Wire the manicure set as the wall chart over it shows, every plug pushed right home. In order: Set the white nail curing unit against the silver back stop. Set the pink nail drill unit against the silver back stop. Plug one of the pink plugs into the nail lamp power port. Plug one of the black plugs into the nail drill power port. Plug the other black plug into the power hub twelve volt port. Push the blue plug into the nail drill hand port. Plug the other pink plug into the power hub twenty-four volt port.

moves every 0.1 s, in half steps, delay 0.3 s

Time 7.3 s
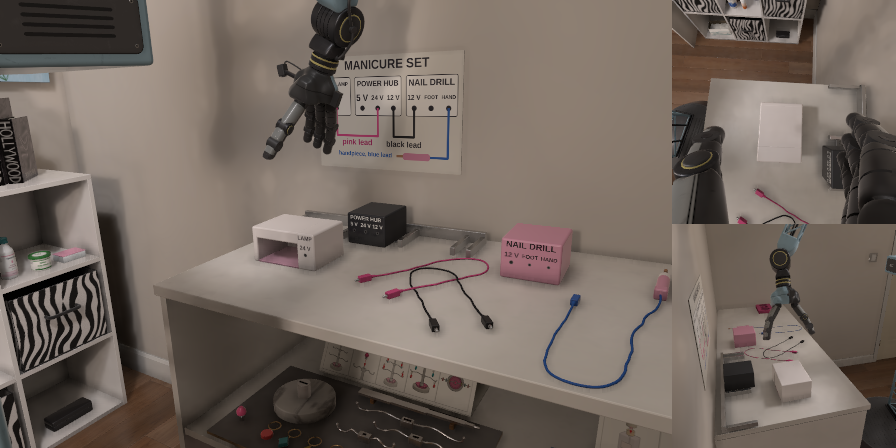C515 R474540552464591522552500585152t500407676i530590678m500590678r470590678e487387468

R500542500e500540500
R500536500e498538498
R500540498e498542498
R500544500e500544498
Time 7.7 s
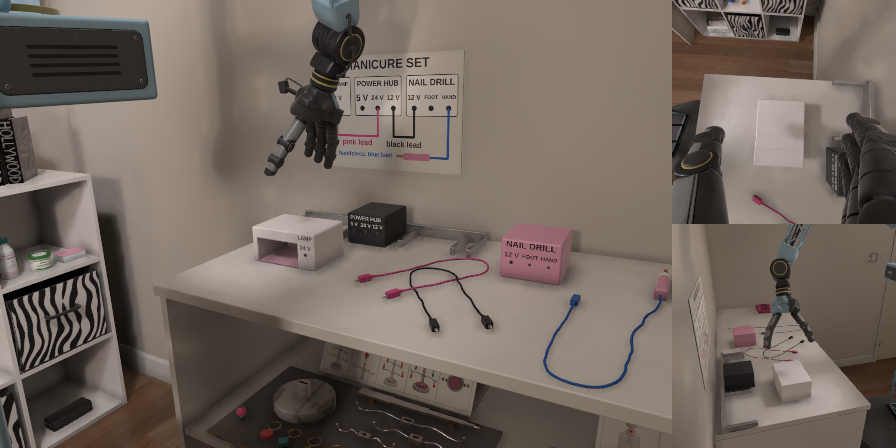C515 R474550552464591522552500585152t500407676i530590678m500590678r470590678e487396468

R500546500e502546500
R500542500e500542500
R500540498e498540500
R498534500e496536497
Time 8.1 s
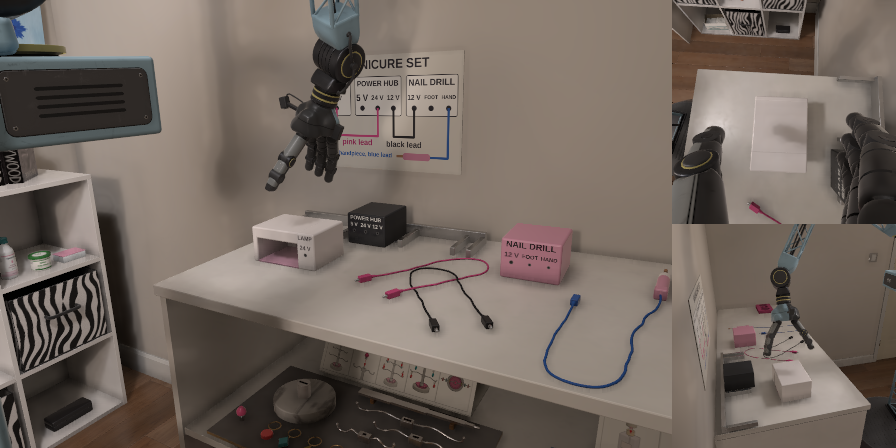C515 R474558552464591522552500585152t500407676i530590678m500590678r470590678e487405468

R500526500e497530495
R500516500e496518497
Re500506500
hold
